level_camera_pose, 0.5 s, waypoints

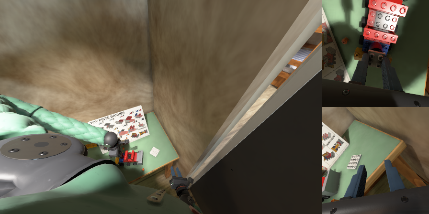R 98 841 220, -18 39 90, 89 45 -1, 35. L -300 788 308, 0 100 0, 5 0 -100, 25. Base. Head 25 45. Camera 916, 0 71 70, 100 0 0
R524710305482539590589545499035 L425697327500600500505500400025 B500500500 E500500

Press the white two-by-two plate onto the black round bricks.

L426699326500600500506500400001 E499500
